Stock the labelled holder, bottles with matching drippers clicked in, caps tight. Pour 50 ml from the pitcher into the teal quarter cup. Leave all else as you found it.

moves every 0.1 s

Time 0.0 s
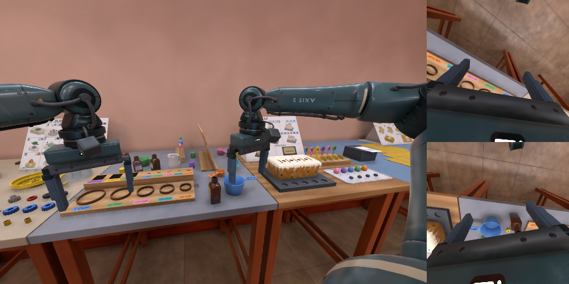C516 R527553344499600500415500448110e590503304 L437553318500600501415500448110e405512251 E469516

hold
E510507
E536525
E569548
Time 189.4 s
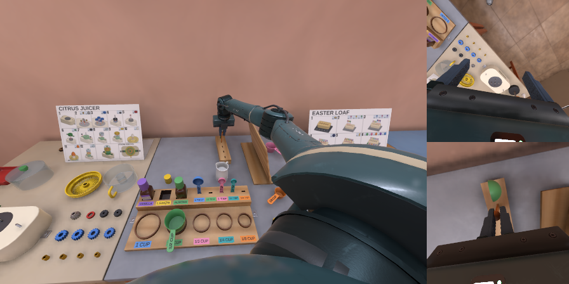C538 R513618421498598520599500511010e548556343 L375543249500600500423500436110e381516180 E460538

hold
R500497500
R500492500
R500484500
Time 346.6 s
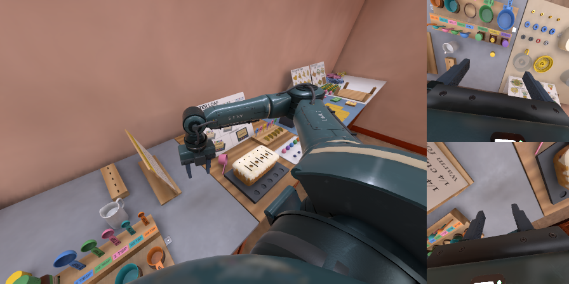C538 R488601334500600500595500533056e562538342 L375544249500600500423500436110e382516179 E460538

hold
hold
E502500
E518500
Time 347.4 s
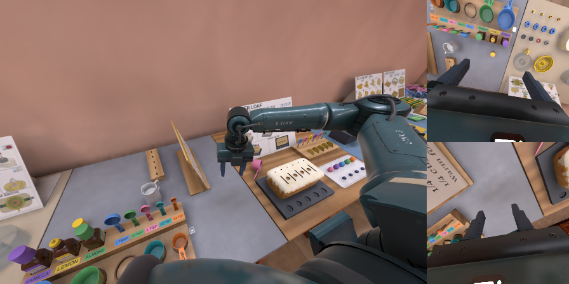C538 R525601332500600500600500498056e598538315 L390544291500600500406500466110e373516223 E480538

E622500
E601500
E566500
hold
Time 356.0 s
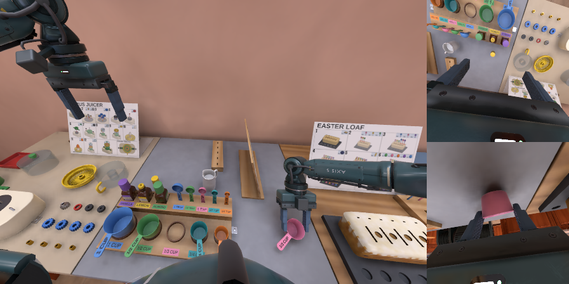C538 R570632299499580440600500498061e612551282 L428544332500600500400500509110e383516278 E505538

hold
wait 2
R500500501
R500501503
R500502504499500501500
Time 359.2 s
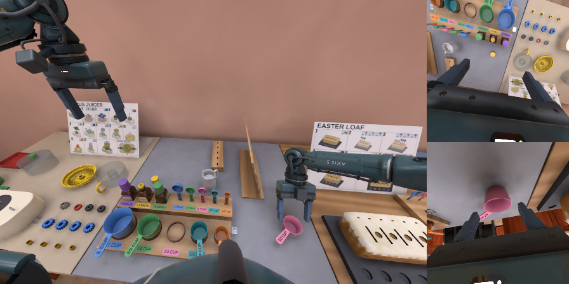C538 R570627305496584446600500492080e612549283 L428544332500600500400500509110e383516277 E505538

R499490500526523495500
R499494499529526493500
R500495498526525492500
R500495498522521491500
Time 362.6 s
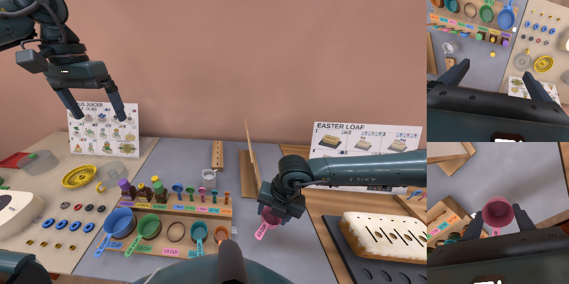C538 R544616303501600499591499458060e615538280 L428544332500600500400500509110e383516278 E505538

R437486497500485500500
R436489497500484501500
R435491498500483501500
R435492498500483501500
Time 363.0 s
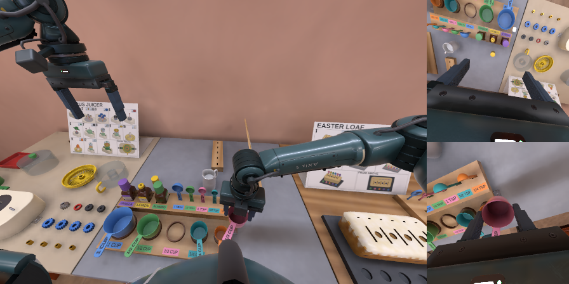C538 R517612302501600500598499481060e592538297 L428544332500600500400500509110e383516278 E505538

R435495498500483501500e438498522
R435497498500483501500e437501516
R435500498501484501500
R436504497501486501500
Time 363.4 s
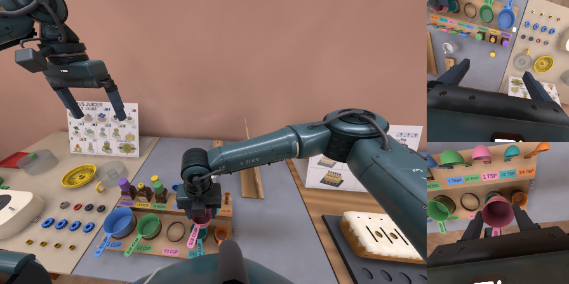C538 R489611301501600500600499505060e565539304 L428543332500600500400500509110e383516278 E505538

R440511498500488501500
R447519498500490501500
R464526499501493501500
R481530500501495500500
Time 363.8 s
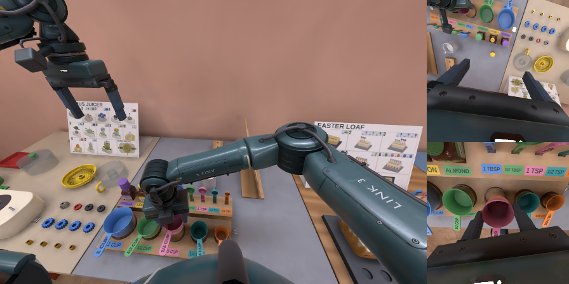C538 R470619300501600500598499519060e543545303 L428543332500600500400500509110e383516278 E505538

R493526501500497500500
R498518501500498501500
R500509501
hold
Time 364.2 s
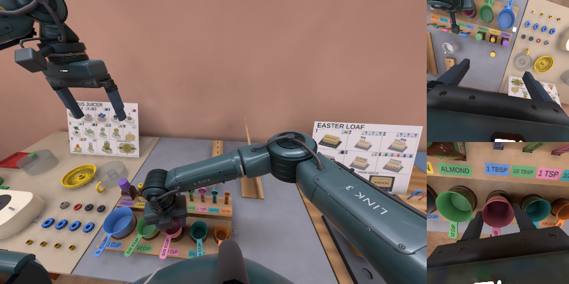C538 R468626300500600500598500521060e540550302 L428543332500600500400500509110e383516278 E505538

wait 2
R501501501
R501504501499500499500
R502506501498500499500
R501505500
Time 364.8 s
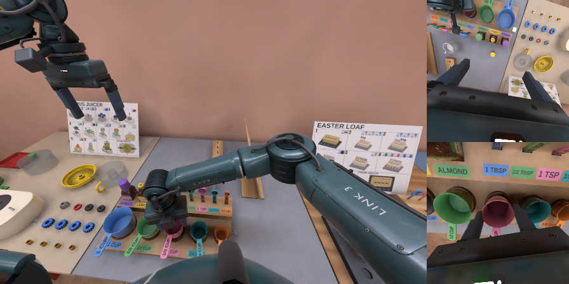C538 R469627300501600499598499521060e540551301 L428543332500600500400500509110e383516278 E505538

R501504500
R500505500
R500505500
R500506500
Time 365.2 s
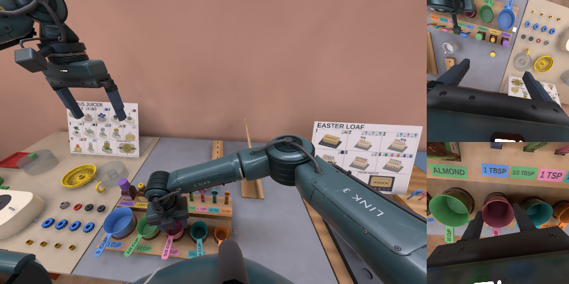C538 R469629300501600498598499521060e540552301 L428543332500600500400500509110e383516278 E505538

R500506500
R500505500
R500504500
R500500500
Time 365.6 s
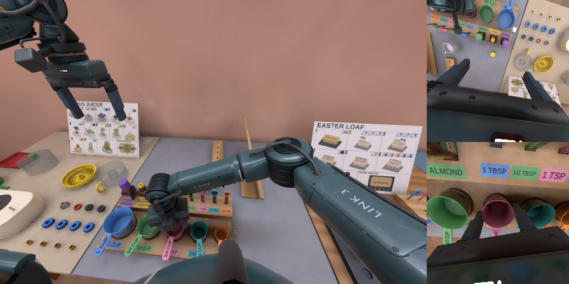C538 R469631300501600499598499521060e539553301 L428543332500600500400500509110e383516278 E505538

hold
hold
hold
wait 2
R500500500500500500511
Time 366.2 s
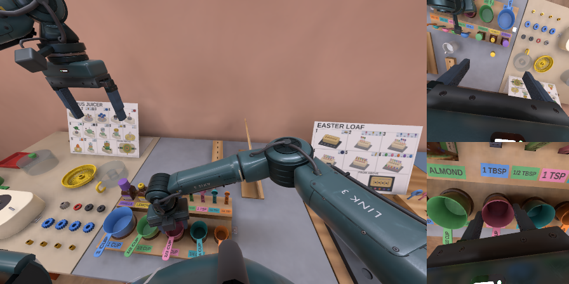C538 R469631300501600498598499521060e540553301 L428543332500600500400500509110e383516278 E505538

hold
hold
hold
R500495500 L500503501500499500500
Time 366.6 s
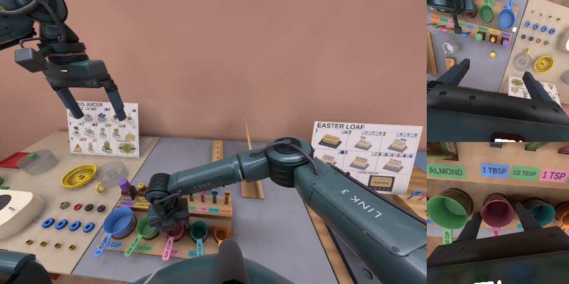C538 R469631300501600498598499521071e540553301 L428544332500600500400500509110e383516278 E505538

R499483501 L501511503500497500500
R501473502 L501522505500493500500
R507470502 L502537509500487500500
R517472502 L503549513500478500500
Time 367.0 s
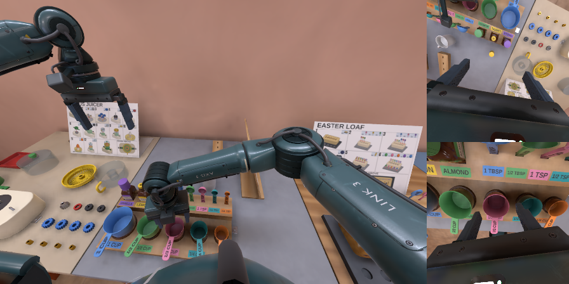C538 R471620301501600499598499521071e542547302 L429555335500600500400500494110e382519279 E505538

R532477504 L504559516500468500500
R545482506 L504564516500461501460e502512508
R554486507 L505564516501457501460
R558490507 L505562516501456501460
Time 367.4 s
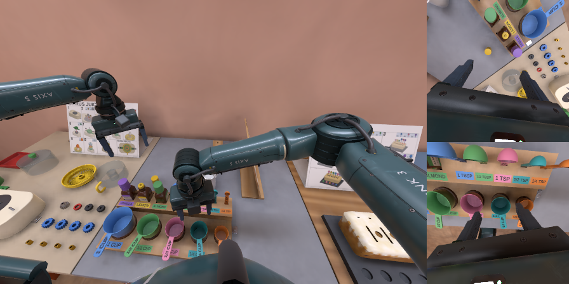C538 R491612303501600499598499521071e560541304 L430582342500600500420500440092e383525282 E505538

R561493508 L504563516501455500460
R563493509 L503564517501456500460
R566492509 L503563516501460500467
R568491509500500500500 L504558515501466500500e516517520
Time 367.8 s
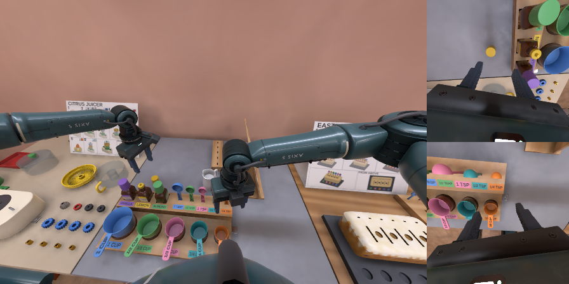C538 R518609307501600499598500521071e586537299 L432609349500600499469499405056e388534290 E505538

R569491509 L503550513501475500500
R570492509501500499500 L503539511501484500500
R569493509 L502527508501491500500
R569492509e546495455 L501515505501496500500
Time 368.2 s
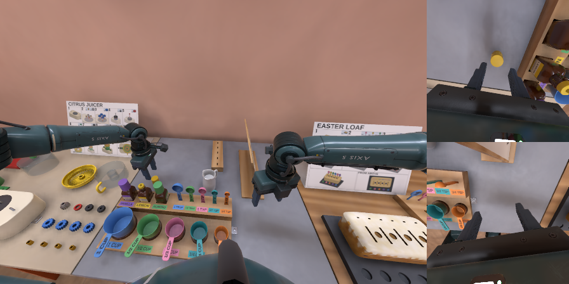C538 R547606310501600499598500521071e611535283 L433625353500600500490500401046e393540295 E505538

R569491509e539496454
R568491509500500500500e533498454 L500501501
R566491509 L500499501500500500500
R561491508
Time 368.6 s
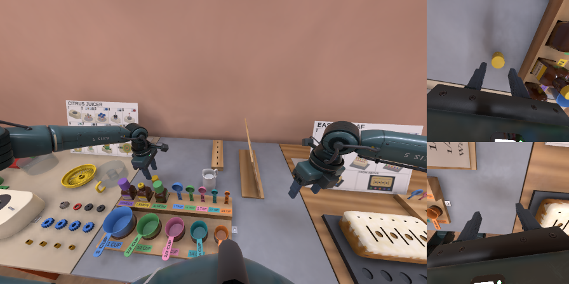C538 R576601314500600499598500521071e627534263 L433624353500600500490500400046e393541296 E505538

R551491507 L500500500
R540492506
R527495504
R516497502
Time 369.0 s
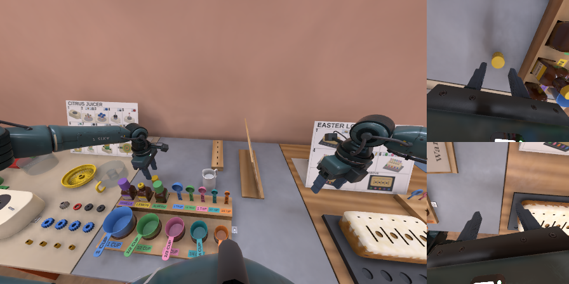C538 R591598316500600499598500521071e631535254 L433624353500600500490500400046e394541296 E505538

R507499501
hold
hold
L501507500
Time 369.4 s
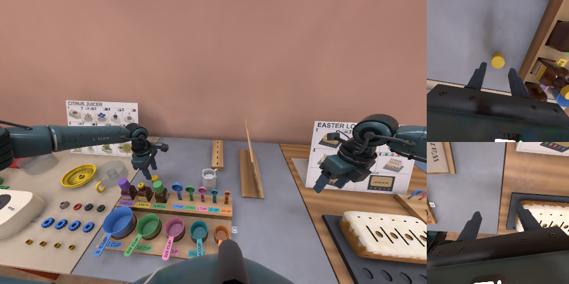C538 R592598316500600499598500521071e631535253 L433625353500600500490500400046e394541296 E505538

L503515500500499500500
L503522500
L502525500e507508505
L500521499
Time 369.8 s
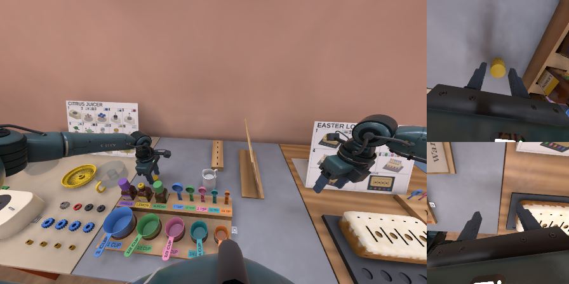C538 R592598316500600499598500521071e631535253 L434635353500600500491500400046e396545298 E505538

L500514500
R500500500 L500507500
L500502500
hold
hold
